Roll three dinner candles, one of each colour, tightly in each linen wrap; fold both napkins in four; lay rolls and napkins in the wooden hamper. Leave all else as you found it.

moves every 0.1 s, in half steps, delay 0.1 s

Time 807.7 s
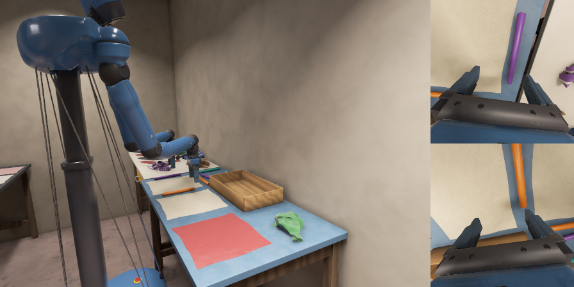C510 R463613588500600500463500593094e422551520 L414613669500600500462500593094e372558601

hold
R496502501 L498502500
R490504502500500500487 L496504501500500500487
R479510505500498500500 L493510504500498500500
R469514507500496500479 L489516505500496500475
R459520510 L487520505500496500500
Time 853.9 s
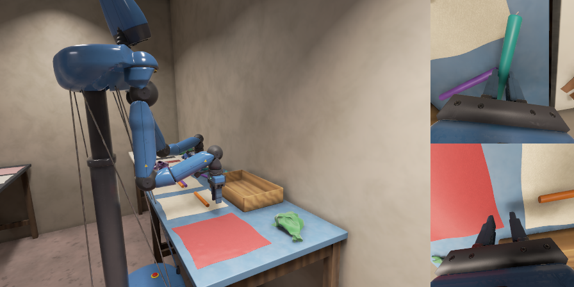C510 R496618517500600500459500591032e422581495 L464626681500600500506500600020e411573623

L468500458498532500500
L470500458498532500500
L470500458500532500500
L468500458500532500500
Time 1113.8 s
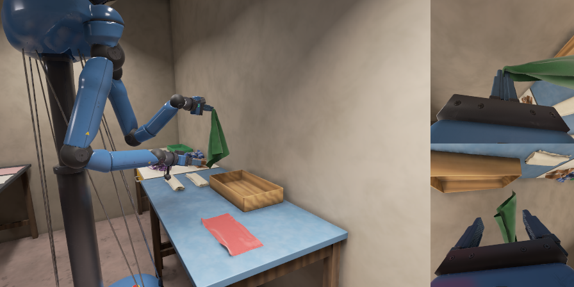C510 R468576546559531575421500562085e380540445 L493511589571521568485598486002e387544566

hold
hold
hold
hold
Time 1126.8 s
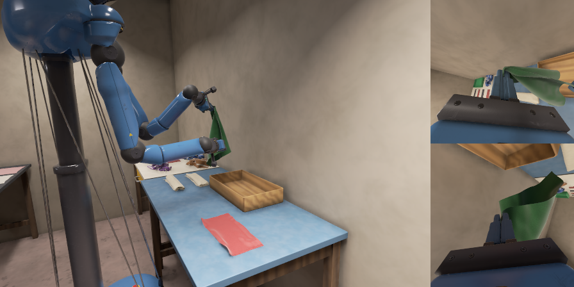C510 R508565572540526588410532531006e416546479 L493511589541537583523584451002e407535559

hold
hold
hold
hold
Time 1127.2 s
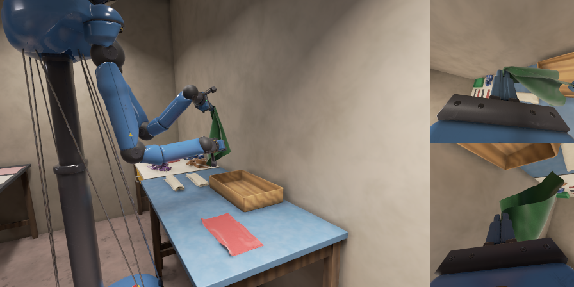C510 R508565572540526588410532531006e416546479 L494511589541537583523584451002e407535559

hold
hold
hold
hold
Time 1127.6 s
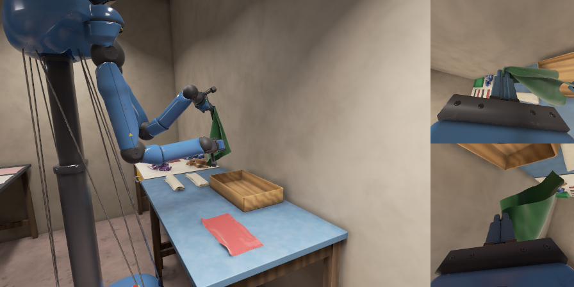C510 R508565572540526588410532531006e416546479 L493511589541537583523584451002e407535559

hold
hold
hold
hold
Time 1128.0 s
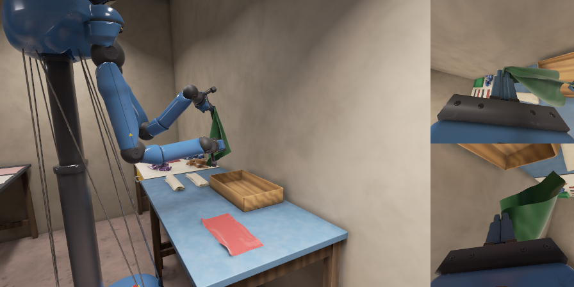C510 R508565572540526588410532531006e416546479 L494511589541537583523584451002e407535559

hold
hold
hold
hold
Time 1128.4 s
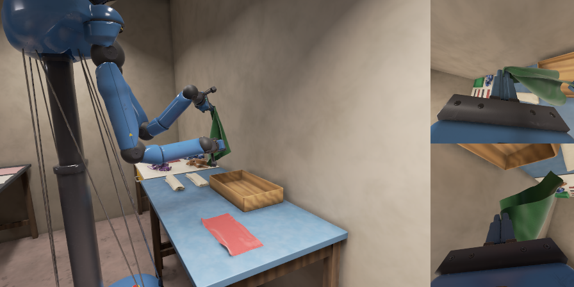C510 R508565572540526588410532531006e416546479 L493511589541537583523584451002e407535559

hold
hold
hold
hold
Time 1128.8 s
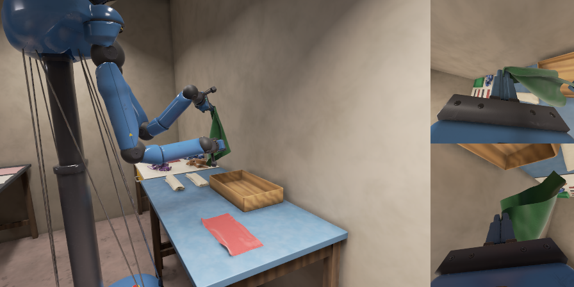C510 R508565572540526588410532531006e416546479 L494511589541537583523584451002e407535559

hold
hold
hold
hold
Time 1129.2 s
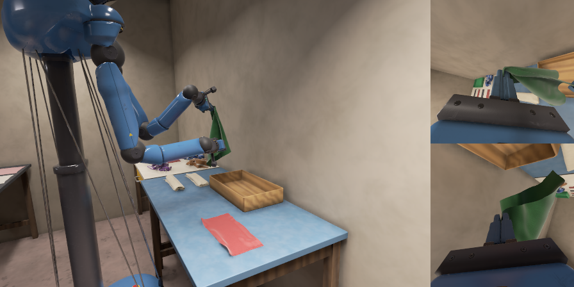C510 R508565572540526588410532531006e416546479 L494511589541537583523584451002e407535559

hold
hold
hold
hold
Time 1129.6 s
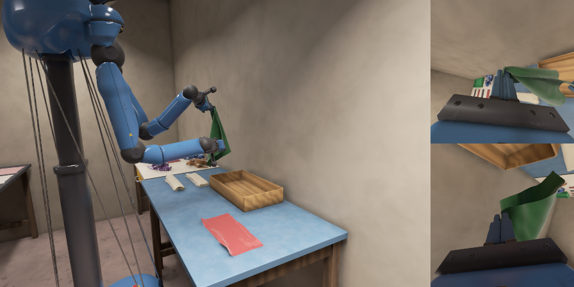C510 R508565572540526588410532531006e416546479 L493511589541537583523584451002e407535559

hold
hold
hold
hold
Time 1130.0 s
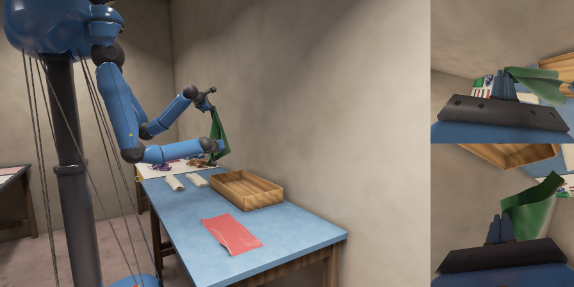C510 R508565572540526588410532531006e416546479 L493511589541537583523584451002e407535559

hold
hold
hold
hold
hold
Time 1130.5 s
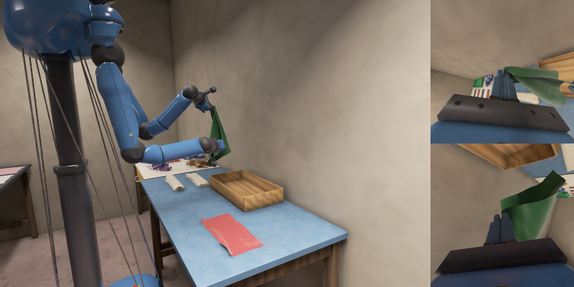C510 R508565572540526588410532531006e416546479 L494511589541537583523584451002e407535559

hold
hold
hold
R499500496498500499500 L498502500500502502500
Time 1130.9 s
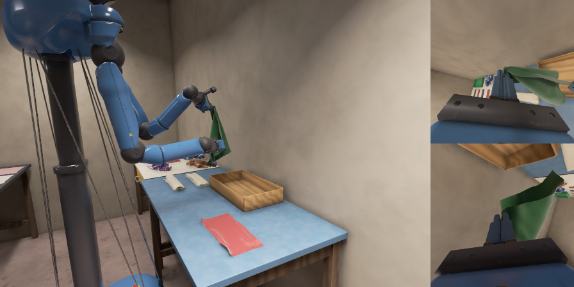C510 R508565572540526588410532531006e416546479 L494511589541537583523584451002e407535559

R498498492496500499500 L496504501500504502500
R497498488491500496500 L494506501500508502500
R498498482488502494500 L492510500501512504500
R496496476486502493500 L488514501502514508500
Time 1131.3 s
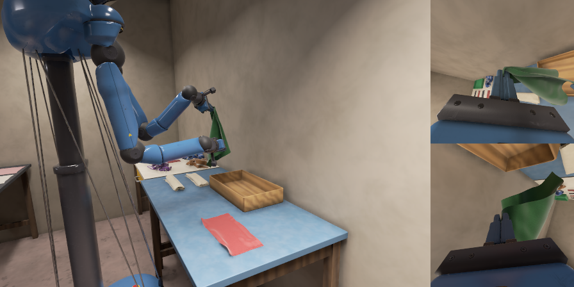C510 R508565571540528587411534530006e415546478 L493512589543537582520585451002e405536559

R496494472484502491500 L486516503502514508500
R498494472482502492500 L488516501502516508500
R498494472482502492500 L488516501502516508500
R498494472482502492500 L488516503502516508500
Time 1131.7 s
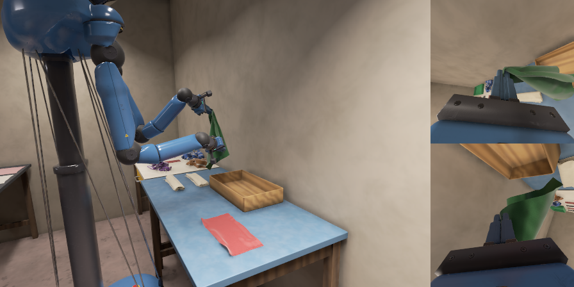C510 R507564565543536582414543527006e412547476 L490515590550539577510586450002e399539562

R498492472482502492500 L488516503502516508500
R497490470482502492500 L488516501504516507500
R497488470481502490500 L486516501504516507500
R495486470481502490500 L486516501502516508500
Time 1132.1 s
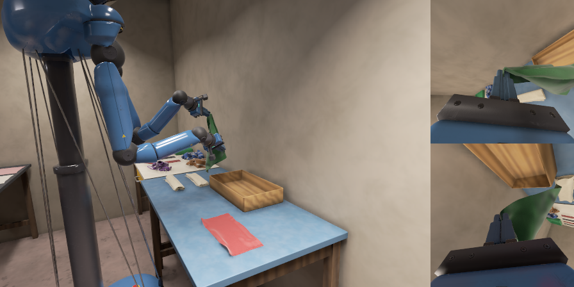C510 R506562558547545576417551521006e410547475 L488519590557541572499587451002e392542564

R496484472482502492500 L488516501502516508500
R496484472482502492500 L488516501502516508500
R494482475482502492500 L488516501502516508500
R494480475482502492500 L488516503502516508500
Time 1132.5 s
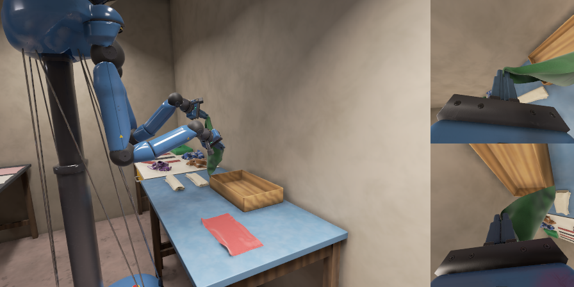C510 R505559552551552569421560514006e408547473 L485523590563543565487588454002e385544567

R494480475482502492500 L486516503502516508500
R493478477482502492500 L486516501502516508500
R491476479482502492500 L488516501504516507500
R492476481482502492500 L488516503504516507500
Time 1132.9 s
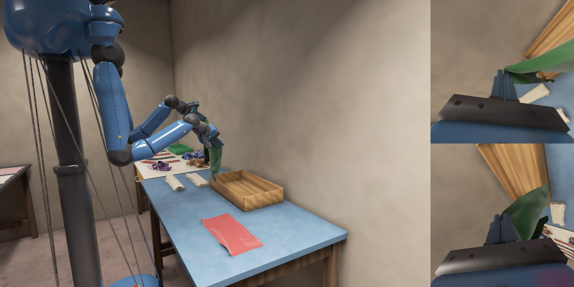C510 R504554546556557560425566507006e406547473 L482526591568546557477587457002e379546569

R490478484482500492500 L488516503502516508500
R489478486482500492500 L486516501502516508500
R489476486484502491500 L486516501502516508500
R489476488484502491500 L488516501502516508500
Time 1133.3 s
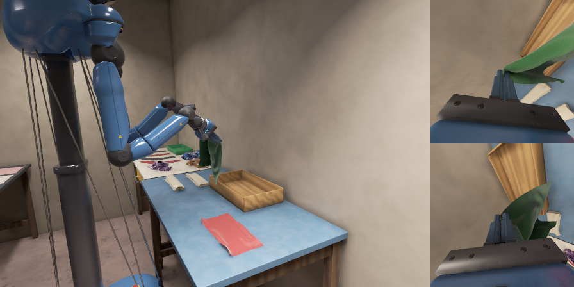C510 R502549543560561551429571498006e406547473 L480530591572549550467587463002e372547570

R487476489482502492500 L488516503502516508500
R486478491481502490500 L488516503502516508500
R486478495481502490500 L488516501502516508500
R486480495482502492500 L488516501504516507500
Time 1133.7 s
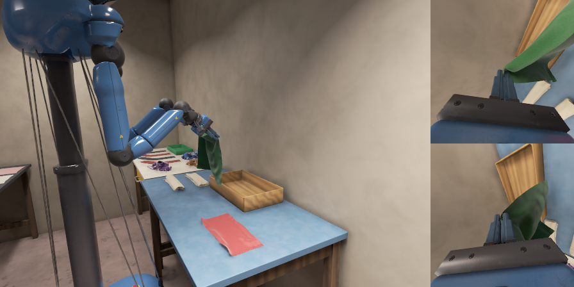C510 R499544540565563542435575489006e406547473 L477534592574553542457585469002e367547571

R486480495482502492500 L488516501504516507500
R487484497484502493500 L488514501502514508500
R489486498486502495500 L490510500501512506500
R491490498491500496500 L492508502501508504500
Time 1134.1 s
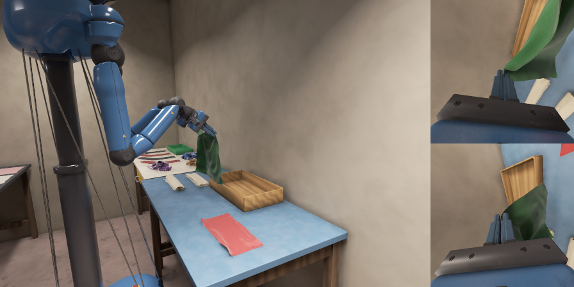C510 R496540539570564532439576480006e407547474 L474537592576556534449583476002e362547571

R496494499493500497500 L496506501500506502500
hold
R500498500 L500500500
L500500500
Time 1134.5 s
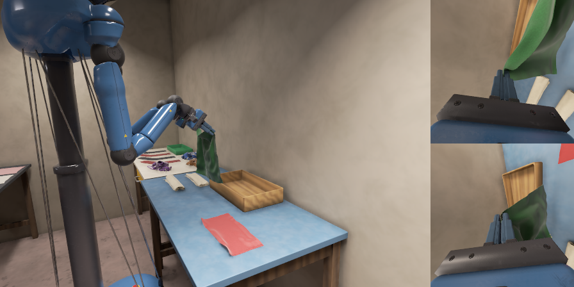C510 R495539539571564528440576476006e408547475 L473538592576557530447582479002e361547571

hold
hold
hold
hold
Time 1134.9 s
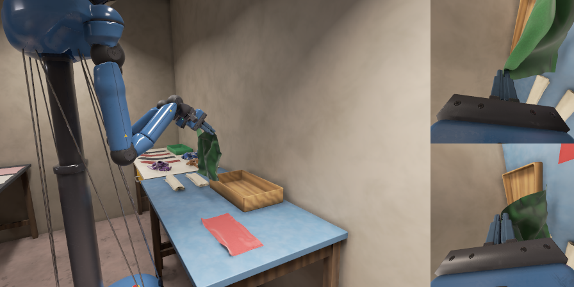C510 R495539539571565528440576476006e408547475 L473539592576557530447582479002e361547571

hold
hold
hold
hold
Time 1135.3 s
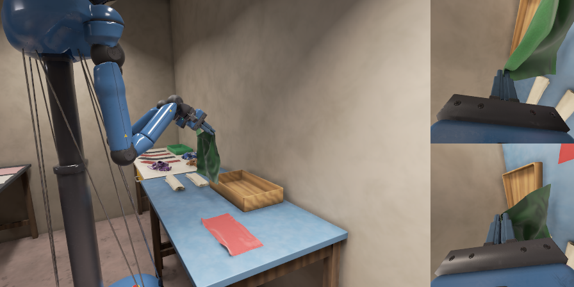C510 R495539539571564528440577476006e408547475 L473539592576557530447582479002e361547571

hold
hold
hold
hold
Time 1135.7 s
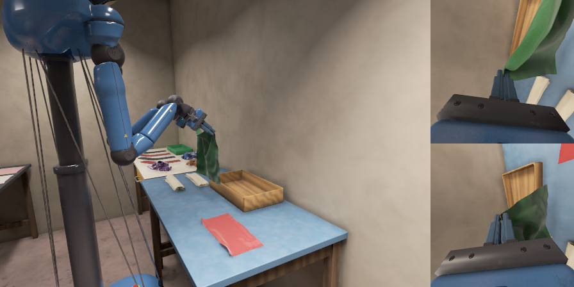C510 R495539539571564529440577476006e408547475 L473539592576557530447582479002e361547571

hold
hold
hold
hold
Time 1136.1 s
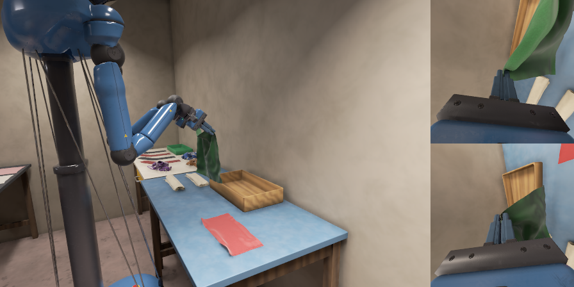C510 R495539539571564528440576476006e408547475 L473539592576557530447582479002e361547571

hold
hold
hold
hold
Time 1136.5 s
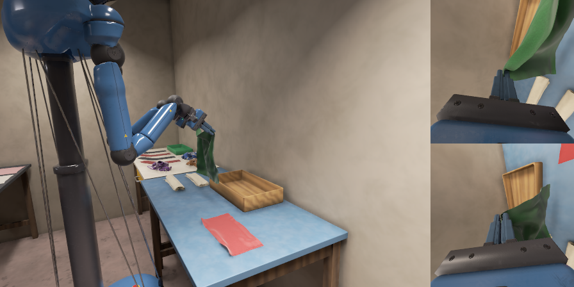C510 R495539539571564528440577476006e408547475 L473539592576557530447582479002e361547571

hold
hold
hold
hold
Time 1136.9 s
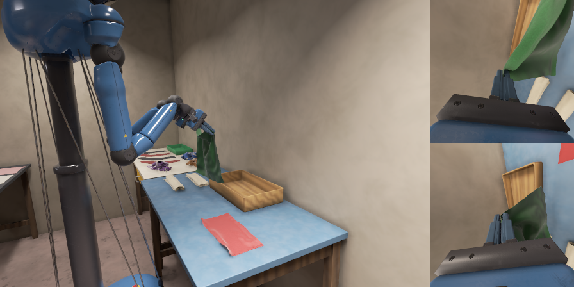C510 R495539539571564529440576476006e408547475 L473539592576557530447582479002e361547571

hold
hold
hold
hold
